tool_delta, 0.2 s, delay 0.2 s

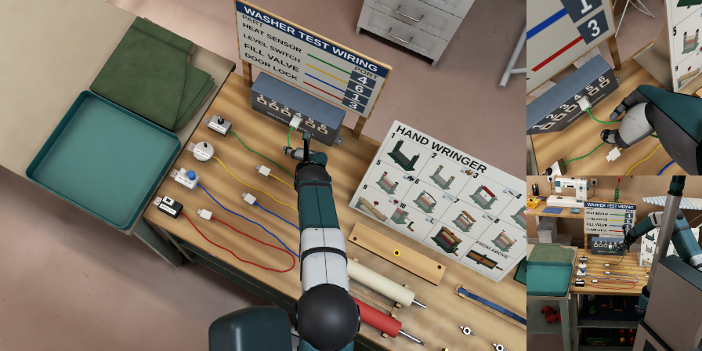R 73 1217 459, -57 61 55, 78 61 15, 13, tips 15 27 124, 15 66 125, 7 44 74. Base. Camera 1337, 0 95 31, 100 0 0

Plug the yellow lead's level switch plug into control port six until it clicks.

R478480494501464448501t500500500i500501500m499500499 B500500500
